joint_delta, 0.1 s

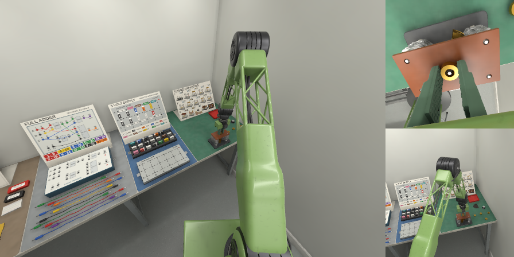R joints 4 53 109 1 19 -32, 827 -47 94, 0 0 -100, 47 -88 0, 23. Torso joints 816. Base. Head -1 44. Camera 23 193 919, 72 -1 -69, -2 -100 0

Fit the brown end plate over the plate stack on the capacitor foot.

R500506499500494500492 E499500
